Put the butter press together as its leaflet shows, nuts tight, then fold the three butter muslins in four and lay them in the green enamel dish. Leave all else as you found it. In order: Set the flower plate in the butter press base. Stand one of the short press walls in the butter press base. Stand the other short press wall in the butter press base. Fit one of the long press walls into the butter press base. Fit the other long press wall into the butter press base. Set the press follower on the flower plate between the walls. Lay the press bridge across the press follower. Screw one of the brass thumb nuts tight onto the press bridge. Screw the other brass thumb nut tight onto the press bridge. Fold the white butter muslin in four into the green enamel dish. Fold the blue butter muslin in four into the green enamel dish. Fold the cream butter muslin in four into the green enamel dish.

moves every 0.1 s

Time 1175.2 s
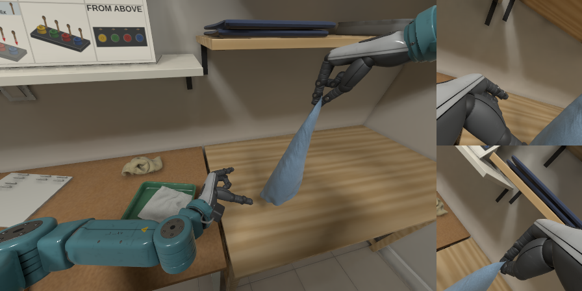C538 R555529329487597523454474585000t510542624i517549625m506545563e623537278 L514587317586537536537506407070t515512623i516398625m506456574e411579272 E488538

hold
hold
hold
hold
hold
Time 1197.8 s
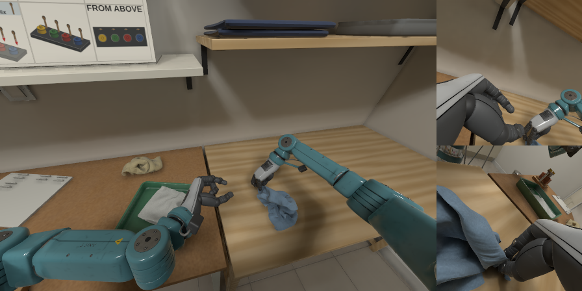C538 R545632347500600500407500464000t514540624i522550625m502548624e593578295 L505587312585538537538506408013t515473624i515433626m506456575e402578267 E488538

R501488498500501501500
R501483499500501501500
R501481498499502501500
R501478497499502502500
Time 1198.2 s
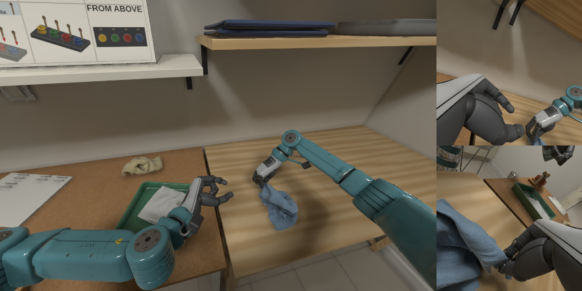C538 R545626346498600499406498466000t514540624i522550625m502548624e596576294 L505587312585538537538506408013t515473624i515433626m506456575e402578267 E488538

R502476496499502502500
R503473496499503502500
R503471495499504502500
R504471494499505503500
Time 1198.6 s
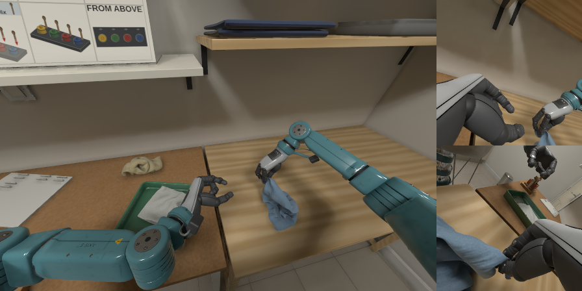C538 R546614344496600498405495470000t514541624i522550625m502548624e601573293 L505587312585538537538506408013t515473624i515433626m506456575e402578267 E488538

R504471492499505503500
R505471492500505503500
R505472492500505502500
R505472491499505502500
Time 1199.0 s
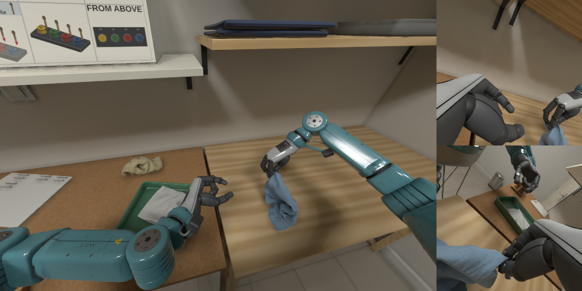C538 R548602341492600499403491477000t514541624i522550625m502547624e607570290 L505587312585538537538506408013t515473624i515433626m506456575e402578267 E488538

R505472491499505503500e514488493
R505472491499504503500e514487493
R505471491499504503500
R505471491499505503500
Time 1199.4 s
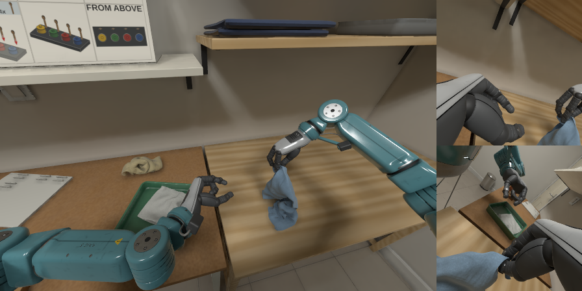C538 R550589337488599498402488484000t514541624i522550625m502547624e613565287 L505586312585538537538506408013t515473624i515433626m506456575e402578267 E488538

R505472491499505502500
R505472491499505502500
R504471491499505503500
R504471492500505503500
